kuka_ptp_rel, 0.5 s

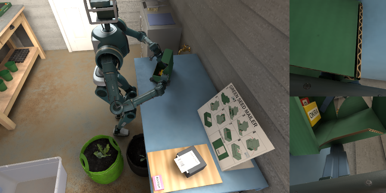R joints 11 55 -17 110 121 -46 24, 453 -174 119, 37 91 -21, 8 20 98, 0. L joints 49 32 -66 116 28 -81 56, 484 63 27, 59 -19 -79, 28 96 -2, 9. Torso joints 388. Base. Camera 273 -1117 975, 1 65 -76, 100 -1 0

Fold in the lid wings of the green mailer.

R: PTP_REL {A1 7.70, A2 0.93, A3 -15.63, A4 9.06, A5 -30.81, A6 22.28, A7 32.46}
L: GRIP(0.0)
